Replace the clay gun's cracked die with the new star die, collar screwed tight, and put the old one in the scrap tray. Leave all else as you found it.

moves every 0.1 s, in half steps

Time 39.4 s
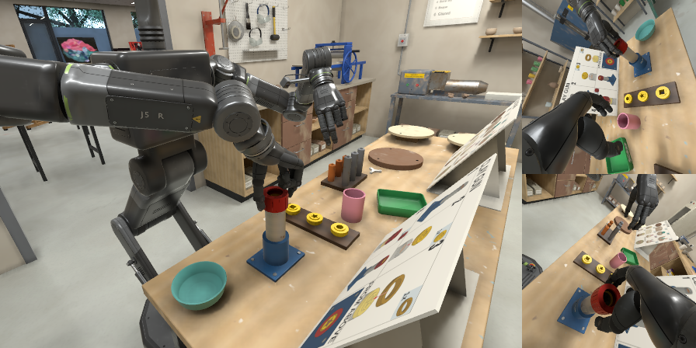C524 R503567369499600499575501566063t515508624i524585625m506585626r490540565l478540558e415502330 L545554429530595495516500599058t515490624i524417625m506417625r490460566l479461560e532550518

R499498502500568498500
R498496500500564498500
R497498503500560500500l501499501e504452516
R497498503500558500500e503492503
R499498502500560500500e502520493
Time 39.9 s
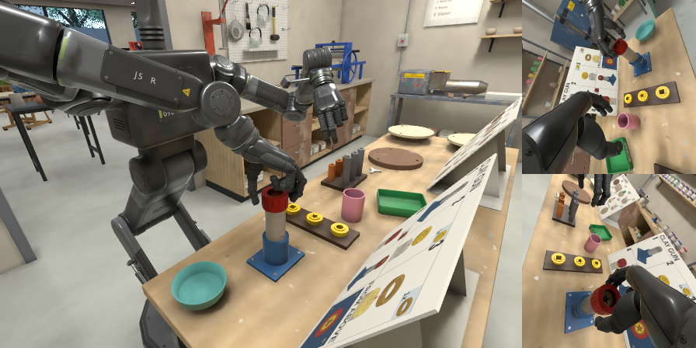C524 R503567370499600500599501517063t515508624i524585625m506585626r490540566l479539560e414489333 L546554429530595495516500599058t515490624i524417625m506417625r490460566l479461560e532550518

R500498500500572498500e512548489
R500496498500588498500e528544495
R500498498500602498500
R500496500500608498500
R500496502500612500500e594492544
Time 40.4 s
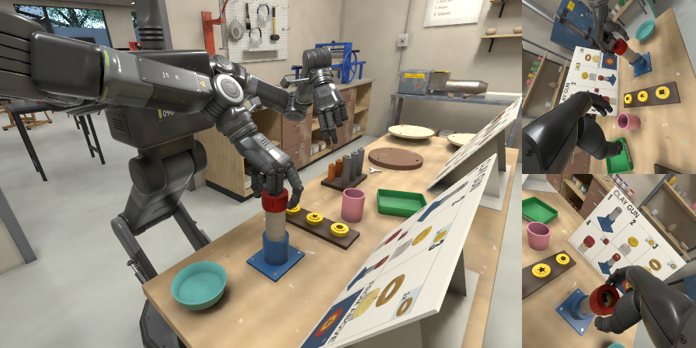C524 R503567369500600501581500442063t515508624i524585625m506585626r490540566l479539560e424496335 L545554429530595495516500599058t515490624i524417625m506417625r490460566l479461560e532550518

R499498502498616500500
R499498502498616500500t500505500i500495500m500495500
R496500501499616502500e584514555
R496498501500596502500i500495500m500495500e565496552
R496498501500558502500t500499500i500495500m500495500e538486536
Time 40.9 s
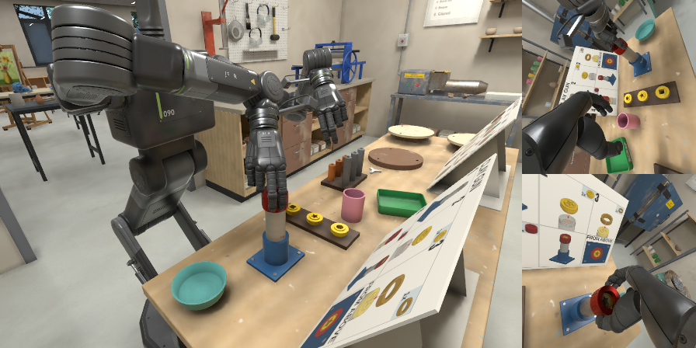C524 R504567369500600500497500400054t515512624i524581625m506581626r490540566l479539560e445497347 L546554429530595495516500599058t515490624i524417625m506417625r490460566l479461560e532550518

R496496501500524502500t501503500i500498500m500498499l500500499
Rt501513499i499494500m500494499r500500498l500501498
R496500499500482500500t502525496i499490499m500489497r500500497l500500497
R498498499500442500500t502529493i498486497m500486496l501500497e468480479
R496498499500408500500t501526495i499488498m500488497r500500497l501500497
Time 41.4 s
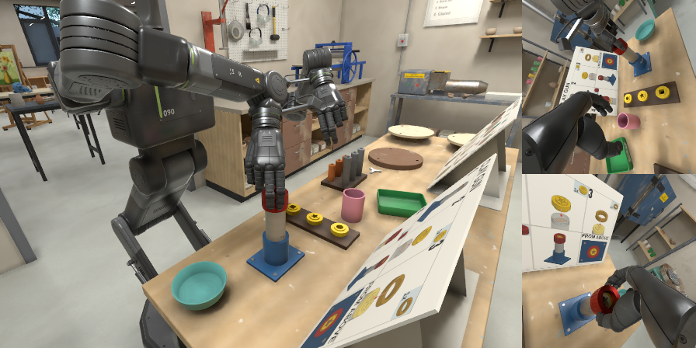C524 R504567369500600500504500400047t516515624i524577625m506578625r490540563l479539557e444494348 L546554429530595495516500599058t515490624i524417625m506417625r490460566l479461560e532550518

R496498499500396500500t501524495i499487498m500487497r500500497e427496448
R498498499500394500500t500521496i499488498m500489497l500500498
R498498499500392500500t500518497i499491499m500491498r500500497l500500498
R496498499500392500500t499515498i499492499m501492499l500500498e410508455
R496498499500394500500t499513498i499493499m501493499r500501497l500501498
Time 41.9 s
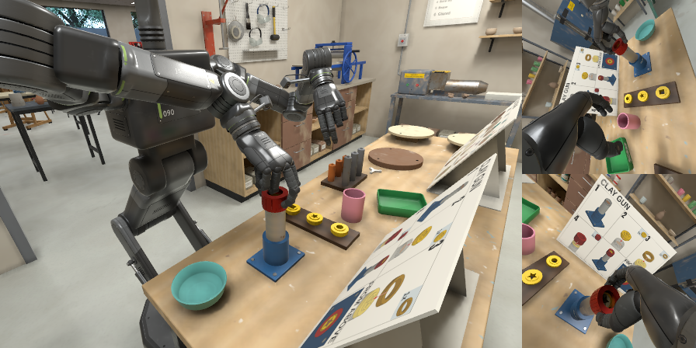C524 R504567369499600500583501444048t516515624i524577625m506578625r491540559l479539554e424494335 L546554429530595495516500599058t515490624i524417625m506417625r490460566l479461560e532550518

R496498499502400500500t499512498i499494499m501494499l500501498e427504473
R496500499502410500500t499511499
R496500499502422500500r499501499l500501499
R496500499502428500500t499512498i499492499m500492498
R498498499502432500500r499501499l500501499
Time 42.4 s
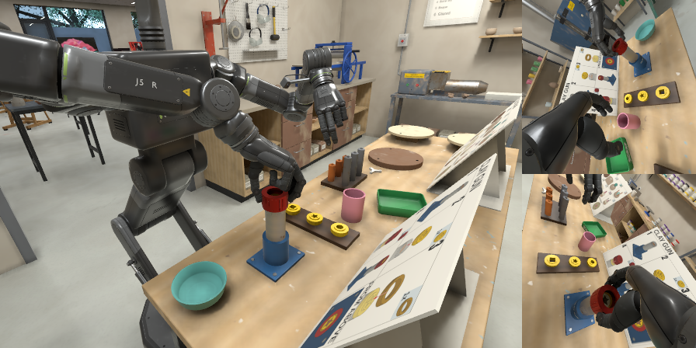C524 R504566370499600499598501518048t515515624i524578625m506578625r490541557l478541552e413496331 L546554429530595495516500599058t515490624i524417625m506417625r490460566l479461560e532550518

R498498499502432500500t499513498r500501499e495548489
R498498499502430500500i499491499r500502499e501580487
R498498499500420500500t500515498m500491498e517602494
R498498499500410500500
R496500499502402501500
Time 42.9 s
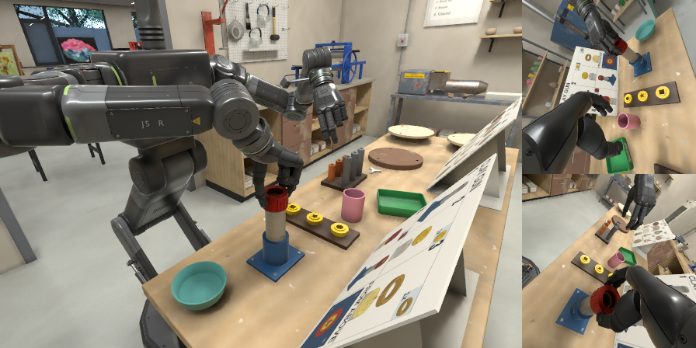C524 R504566369500600499566501575048t515515624i524578625m506578625r490543556l478542551e416514329 L546554429530595495516500599058t515490624i524417625m506417625r490460566l479461560e532550518

R498498499502404501500
R498494500502436501500
R498492500500472500500t500513498m500492498
R496492499
R496494499
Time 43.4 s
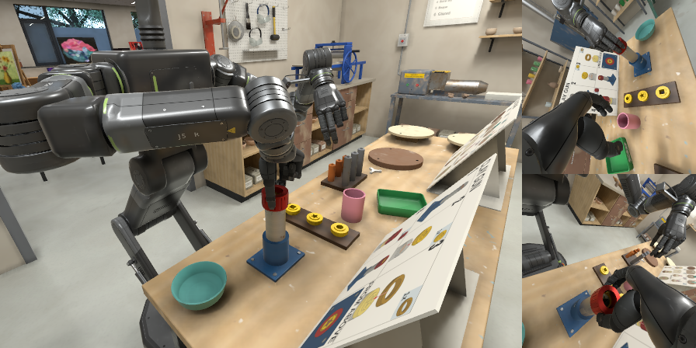C524 R503566369500600500524500597048t514515624i524577625m506578625r490543556l478542551e425517333 L546554429530595495516500599058t515490624i524417625m506417625r490460566l479461560e532550518

hold
hold
Rt502514499i499493500m500493499
hold
R498496500
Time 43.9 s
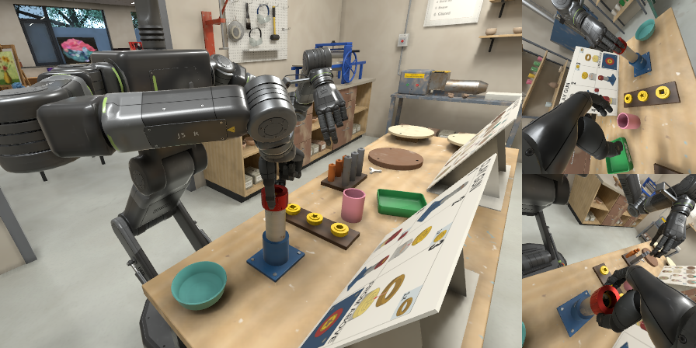C524 R503566369500600500525500597048t515515624i524577626m506578625r490543556l478542551e425517333 L546554429530595495516500599058t515490624i524417625m506417625r490460566l479461560e532550518

R498494500t502513499i499493499
R498490500t501511499i499494499m500494499
R496486501t501510499i499495499
R496480501t501509499m500495499
R496474501
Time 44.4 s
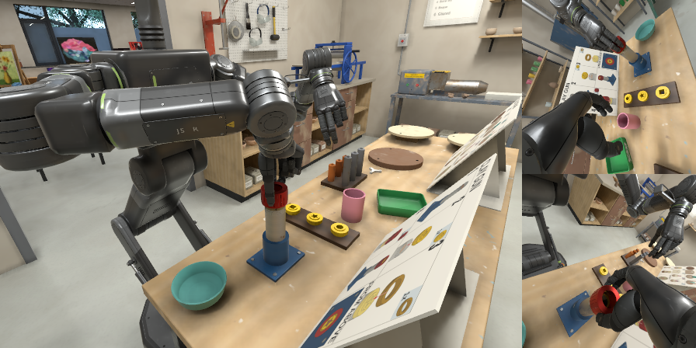C524 R503564369500600500525500597048t515514625i524578626m506578625r490543556l478542551e425516333 L546554429530595495516500599058t515490624i524417625m506417625r490460566l479461560e532550518

R496466501
R496460501t500511499
R489458505500504500500m500494499
R477460508500506500500i499494499
R458472515500510500500e461482485
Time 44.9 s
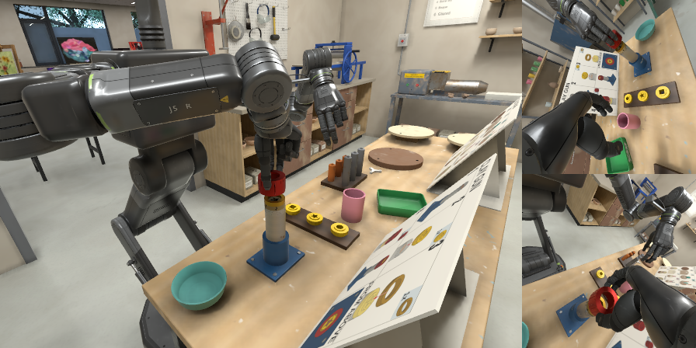C524 R501554370500600500527500596048t515514625i524577626m506578625r490543556l478542551e423513332 L546554429530595495516500599058t515490624i524417625m506417625r490460566l479461560e532550518

R441484519500516500500i499495499e439482480
R426502525500520500500t501512498
R420514526500524500500t501513498i499494499
R424536525502526501500
R437550520502526501500m500493498
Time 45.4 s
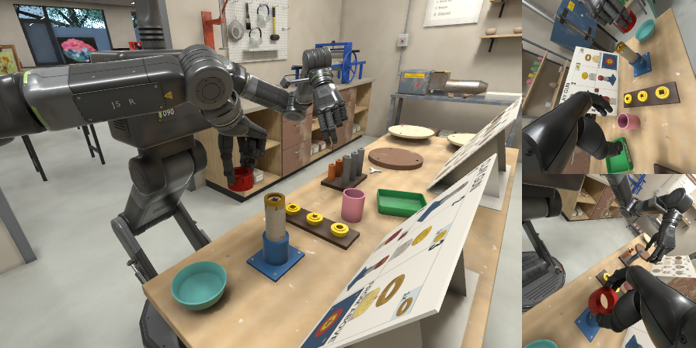C524 R484556376500600500544500590048t516514624i524577625m506578626r490543556l478542551e404512327 L545554429530595495516500599058t515490624i524417625m506417625r490460566l479461560e531550518

R452568516500526500500
R468582512500526500500e456522497
R480590509500526500500
R485598506500526500500m500494499
R487596505500526500500t500514498
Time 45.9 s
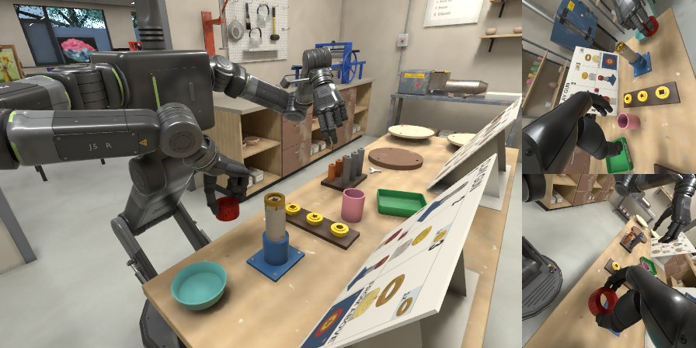C524 R476578379499600500564501577048t516514624i524577625m506577625r490543556l478542551e394519326 L546554429530595495516500599058t515490624i524417625m506417625r490460566l479461560e532550518

R487592505500524500500
R490580502500518500500
R492570502500514500500e499524502
R494556501500510498500e500516502
R496542501500506498500
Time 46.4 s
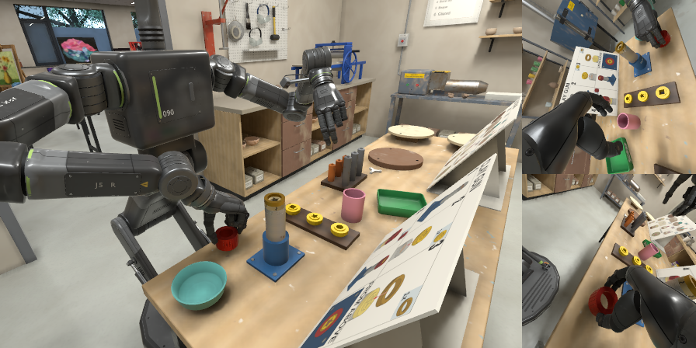C524 R474597379499600500575501567048t515514624i524577625m506578625r490543556l478542551e393526327 L545554429530595495516500599058t515490624i524417625m506417625r490460566l479461560e532550518

R498530500t500512499
R500520500
R500512502t500506500i500497500m500497500
R498512500t500501500i500501500m500501500
Rt500500499i500502500m500502500
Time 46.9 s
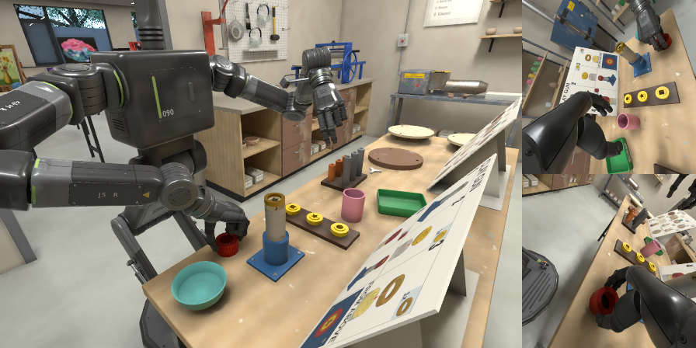C524 R474603380500600500576500565049t515513625i524577625m506577625r490543556l478542551e393529328 L545554429530595495516500599058t515490624i524417625m506417625r490460566l479461560e532550518

Rt500499500i500503500m500502500
Rt500499500i500503500m500502500
Rt500498500i500503500m500503500
Rt500494500i500508500m500508500r500498504l500499503
Rr500499503
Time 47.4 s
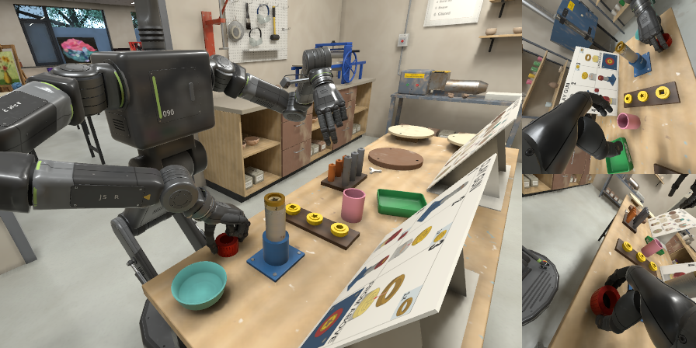C524 R474604380499600500576500565058t515510624i524582625m506582625r490543557l478541551e393529328 L545554429530595495516500599058t515490624i524417625m506417625r490460566l479461560e532550518

Rt500496500r500498507l501498506
R500498502t500499500m501502500r500500504
Rr500500504l500500503
Rr500500502l500500502
Rr500500502l500500502
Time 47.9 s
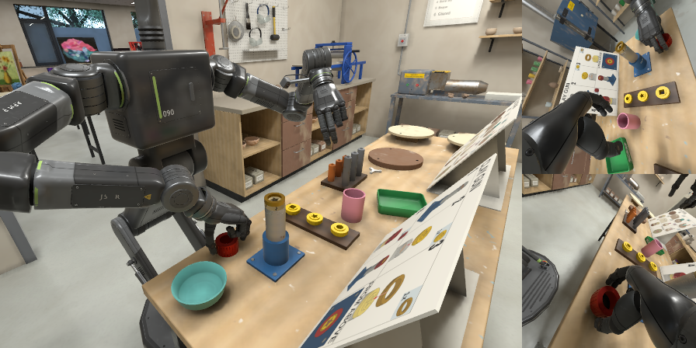C524 R474604380499600500576500565066t515506624i524587625m507587625r490541564l478539558e394529328 L545554429530595495516500599058t515490624i524417625m506417625r490460566l479461560e532550518

Ri499500500
Rr500499501
Rr500499501
R500490500
R500482500r500500501
R500466500
R499454502t500503500i500496500m500497500
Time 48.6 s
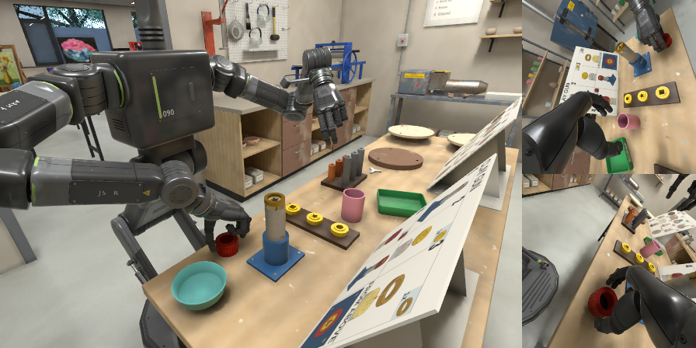C524 R474602379499600500576500565066t515506624i523587625m507588625r490540566l478539559e393528327 L545554429530595495516500599058t515490624i524417625m506417625r490460566l479461560e532550518

R500436502497500497500t500504500i500497500m500498500
R504422499495500495500t501514499i500493500m500494499r500500498l501500499
R506408499490500494500t500502500i500498500m500499500r500499500l500500501
R508402500490500492500t500510499i500494500m500494499r500500499l500500499
R508400500489500490500t500495500i500502500m500500501r500500501l500500501e493456498
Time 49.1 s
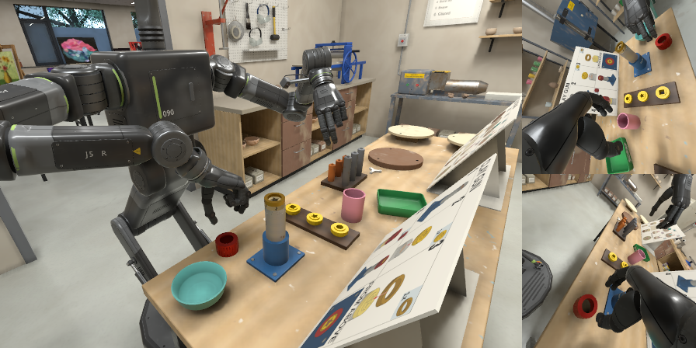C524 R476583379503600495576501565053t515514624i523582625m507583625r490540565l479539559e390520327 L545554429530595495516500599058t515490624i524417625m506417625r490460566l479461560e532550518

R512400497489500488500e500452500
R519408495487500489500
R531424492487500491500m500501500
R550440485489500490500
R565460479490500492500
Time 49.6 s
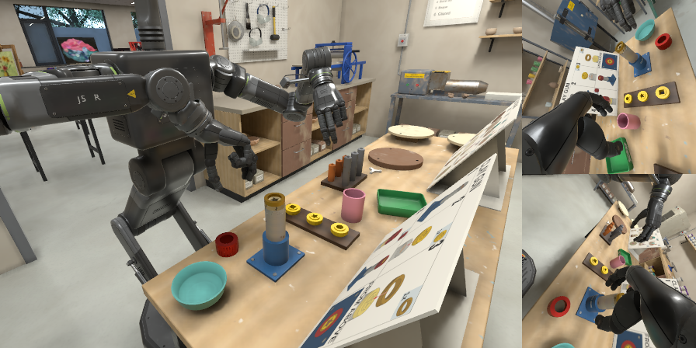C524 R483559377514598484576500565058t515510624i523583625m507583626r490540566l479539560e394510326 L545554429530595495516500599058t515490624i524417625m506417625r490460566l479461560e532550517

R573480478492500492500
R574494475492500492500
R563502480492500494500e542496504
R546504484495500495500
R529502491497500497500
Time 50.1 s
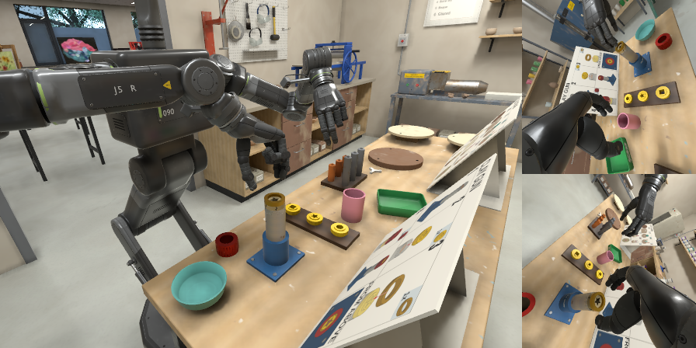C524 R501557371519596478576500565058t515510624i523583625m507583626r490540566l479539560e406509328 L546554429530595495516500599058t515490624i524417625m506417625r490460566l479461560e531550518

R517504494497500497500
R510502498
R502502500
R498500500
R498500500
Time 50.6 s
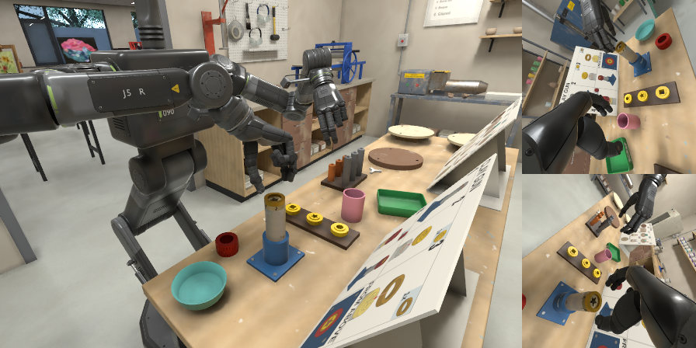C524 R503558370520595477576500565058t515510624i523583625m507583626r490540566l479539560e408510328 L546554429530595495516500599058t515490624i524417625m506417625r490460566l479461560e531550518

hold
hold
hold
R498502500
R498506500
R498512499
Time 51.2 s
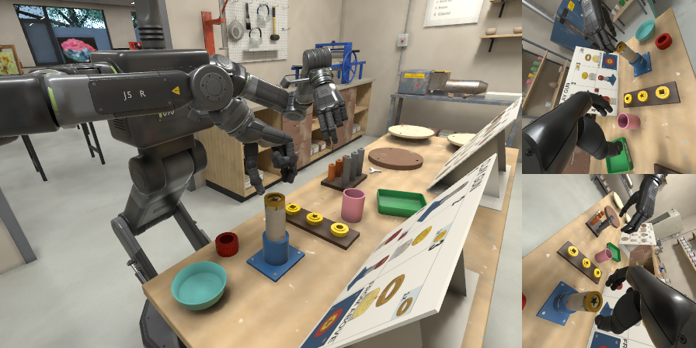C524 R504559370520595477576500565058t515510624i523583625m507583626r490540566l479539560e408510328 L546554429530595495516500599058t515490624i524417625m506417625r490460566l479461560e531550518

R496516499
R496520499
R498520500
R498520500
R498516500t500504500i500497500m500497499
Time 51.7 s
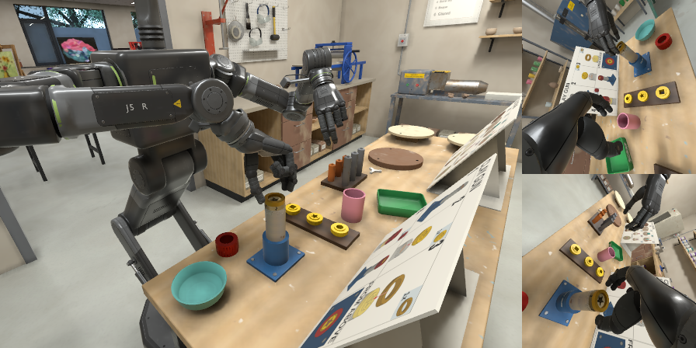C524 R503565370520595477576500565058t515510624i523583625m507583626r490540566l479539560e408513328 L546554429530595495516500599058t515490624i524417625m506417625r490460566l479461560e531550518

R498512500t500506500i500495500m500495499
R498508500i500495500m500495500
R498506500t500505500i500495500m500496500
R498504500t500504500i500495500m500496500
Ri500495500m500495500
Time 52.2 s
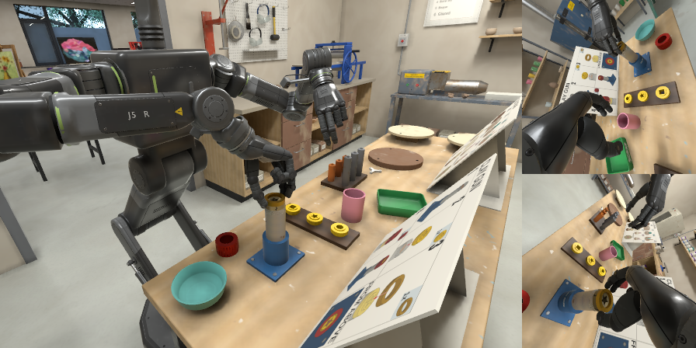C524 R503567369520595477576500565044t515517624i523576625m507577625r490540566l479539560e408514328 L546554429530595495516500599058t515490624i524417625m506417625r490460566l479461560e531550518

Rt500503500i500496500
Rt500503500i500496500m500496500
Rt500499500i500501500m500495500
Rt500502500i500499500m500499500
R496496501t500507499i500497499m500498499r500500498l500500498
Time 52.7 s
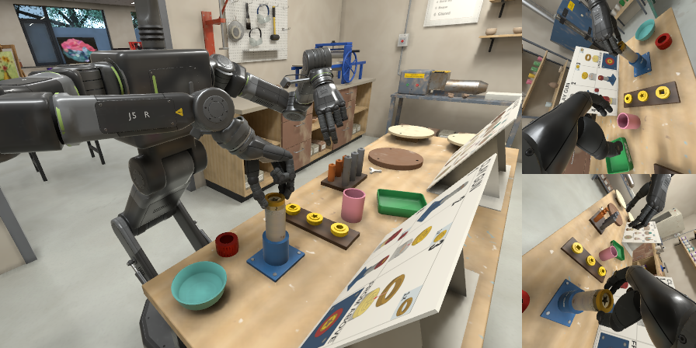C524 R503567370520595477576500565041t515517624i523574625m507572625r490540566l479539560e408514328 L546554429530595495516500599058t515490624i524417625m506417625r490460566l479461560e531550518

R496494501t501513498i500495499m500497498r500500497l501500497
R498488500 L495498495
R498482500i499494499m500494499r500500497l501501497 L486498487500504500500
R493474498r500500497 L477498473500508500500
R483470490l500500498 L467500459500512500500
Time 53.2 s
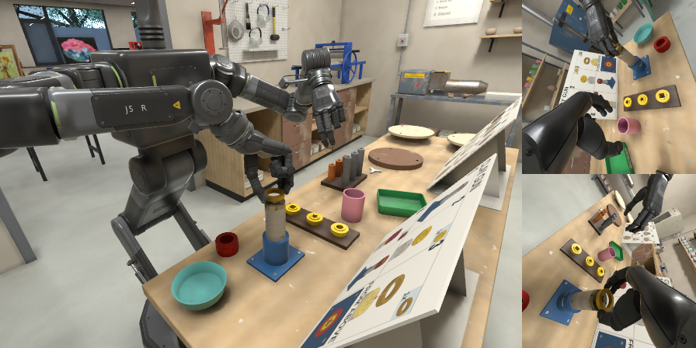C524 R503564369520595477576500565038t516520624i524573625m507572625r490540561l479540555e408513328 L543554425529595494520500598058t515490624i524417625m506417625r490460566l479461560e532550515

R468470479r500500497l500500498 L457500443500516498500
R452476467 L448500433500518498500
R437484454r500501497l500501498e424492494 L442502426500520500500
R424490445e409494498 L442502424500522500500
R417494441 L442502424498522499500
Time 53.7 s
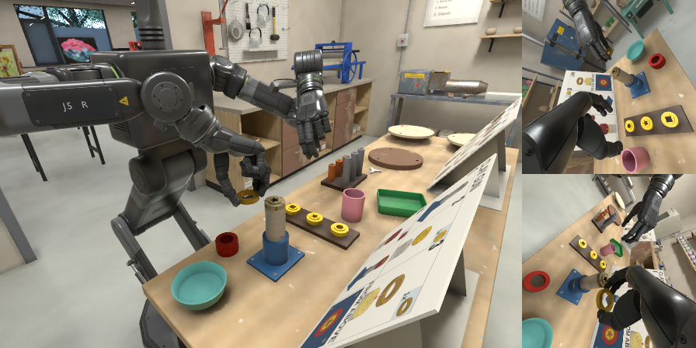C524 R490560360520595477576500565038t516520624i523573625m507572625r490541558l479541553e391511326 L531555408528595490535499594058t515490624i524417625m506417625r490460566l479461560e533553497

R417496441t500511498r499501498l500501498 L444500425498520499500
R415498443 L442502426498522500500
R417498441 L444500423500522500500
R422498445r500502499 L444502425500522500500
R432496451 L445502427498522499500
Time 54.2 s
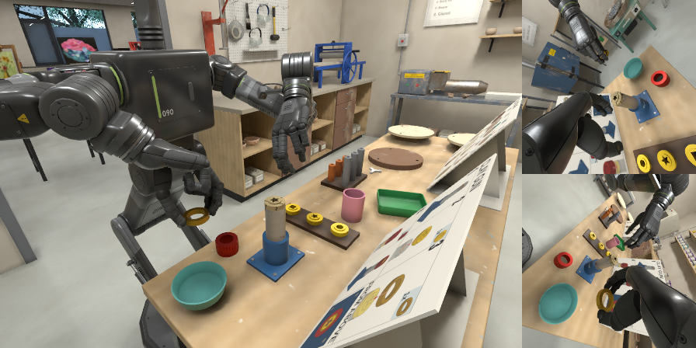C524 R467559343521595477576499565038t515520624i523573625m507572625r490543556l478542551e366513331 L515556386526595484554499584058t515490624i524417625m506417625r490460566l479461560e531552477

R446498464 L448504433498520499500
R463496476 L453504438498518500500
R480496486 L460506448498516500500
L469506460498512500500
L479508474498508500500
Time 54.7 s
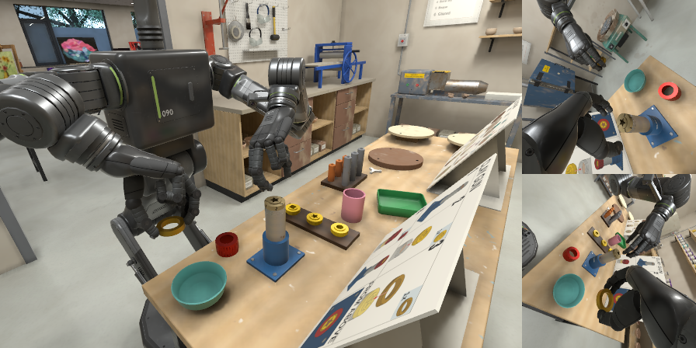C524 R460559338520595477576500565038t515520624i523573625m507572625r490543556l478542551e358514335 L504558371524595480565500576058t515490624i524417625m506417625r490460566l479461560e526550463

L488508485
L492506494500502500500
L496504499
L498502500
R499498502
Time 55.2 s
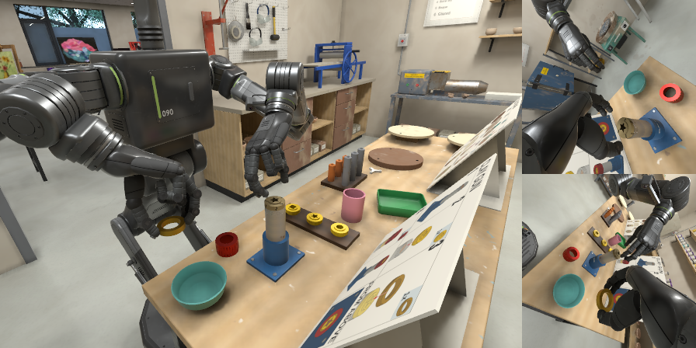C524 R460559338520595477576500565038t515520624i523573625m507572625r490543556l478542551e358514334 L503560369523595480566500575058t515490624i524417625m506417625r490460566l479461560e524551461

hold
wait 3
L501498504
R501496504 L503500505
hold
hold
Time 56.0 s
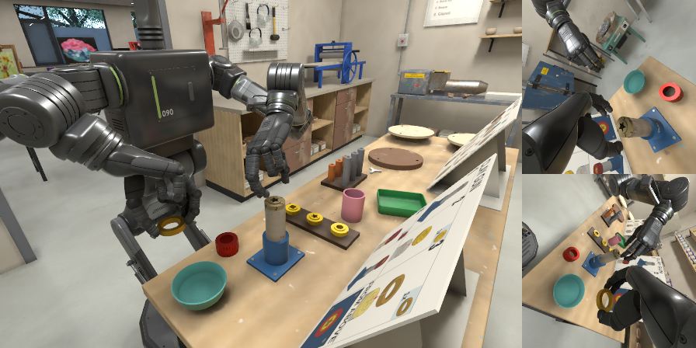C524 R460559338520595477576500565038t515520624i523573625m507572625r490543556l478542551e358514334 L503560370523595480566500575058t515490624i524417625m506417625r490460566l479461560e524551461

R499498504
hold
hold
L499502504
L499506504
L501514504
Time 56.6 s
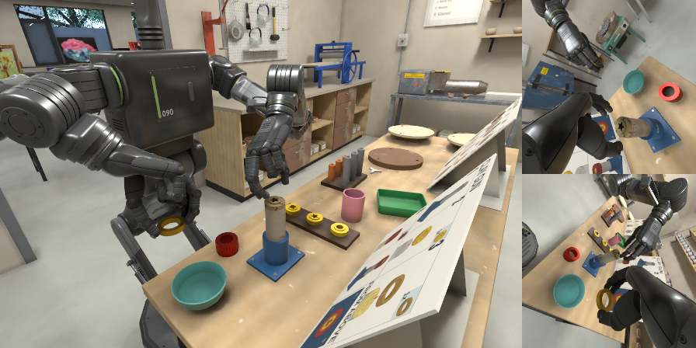C524 R460559338520595477576500565038t515520624i523573625m507572625r490543556l478542551e358514335 L503561370523595479566500575058t515490624i524417625m506417625r490460566l479461560e524552462

L500518502
L500522502
L500522502
L500522502
L500518502t500497500i500503500m500502500
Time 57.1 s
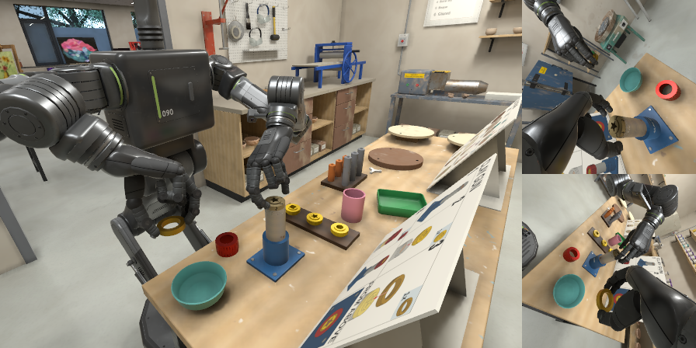C524 R460559338520595477576500565038t515520624i523573625m507572625r490543556l478542551e358514335 L503567370523595480566500575058t515490624i524417625m506417625r490460566l479461560e523555463

L499514502t500494500i500505500m500505500
L499510502i500505500
L499506502t500495500i500505500m500504500
L501502504t500496500i500505500m500504500
Lt500496500i500505500m500504500
